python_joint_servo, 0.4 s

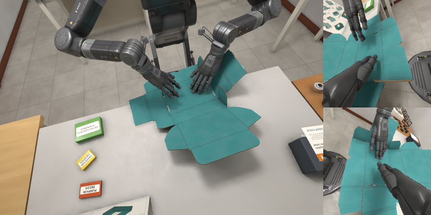R joints 42 49 -58 119 63 -74 -8, 347 -152 860, -9 -22 -97, 38 89 -24, 17, tips 55 104 74, 27 144 97, 0 129 122, -17 145 97, -39 122 87. L joints 25 36 -53 122 38 -79 7, 310 94 809, -12 19 -97, -56 80 22, 33, tips 55 -104 74, 27 -145 95, 5 -159 95, -17 -145 97, -40 -123 86. Torso joints 332. Base. Camera 797 -138 1467, -49 -2 -87, 18 98 -12
right.servo_j([0.727, 0.857, -1.011, 2.080, 1.097, -1.292, -0.136])
right.gripper.move(0.017)
right.move_thumb(0.055, 0.104, 0.074)
right.move_index(0.027, 0.144, 0.097)
right.move_middle(0.000, 0.129, 0.122)
right.move_ring(-0.017, 0.145, 0.097)
right.move_little(-0.039, 0.122, 0.087)
left.servo_j([0.436, 0.636, -0.930, 2.129, 0.669, -1.386, 0.122])
left.gripper.move(0.033)
left.move_thumb(0.055, -0.104, 0.074)
left.move_index(0.027, -0.145, 0.095)
left.move_middle(0.005, -0.159, 0.095)
left.move_ring(-0.017, -0.145, 0.097)
left.move_little(-0.040, -0.123, 0.086)
torso.move(0.332)
base.move(0.000, 0.000, 0.000)

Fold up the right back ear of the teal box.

right.servo_j([0.623, 1.123, -0.847, 1.915, 1.543, -1.031, -0.702])
right.gripper.move(0.028)
right.move_thumb(0.056, 0.104, 0.074)
right.move_index(0.027, 0.143, 0.096)
right.move_middle(0.004, 0.152, 0.104)
right.move_ring(-0.017, 0.144, 0.097)
right.move_little(-0.040, 0.124, 0.084)
left.servo_j([0.466, 0.602, -0.953, 2.078, 0.685, -1.460, 0.129])
left.gripper.move(0.017)
left.move_index(0.027, -0.143, 0.097)
left.move_middle(0.003, -0.150, 0.105)
left.move_ring(-0.017, -0.144, 0.099)
